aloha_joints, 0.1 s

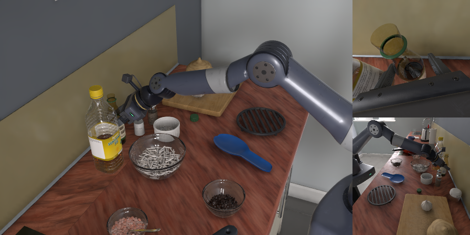R joints -18 65 42 39 27 132, 799 308 85, 62 50 -60, 63 -78 -1, 79. Torso joints 525. Camera -86 838 757, 61 -56 -55, -70 -71 -5
[-0.314, 1.143, 0.729, 0.686, 0.474, 2.295, 0.72, 0.525]

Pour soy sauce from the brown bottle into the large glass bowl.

[-0.318, 1.150, 0.724, 0.681, 0.470, 2.301, 0.65, 0.525]
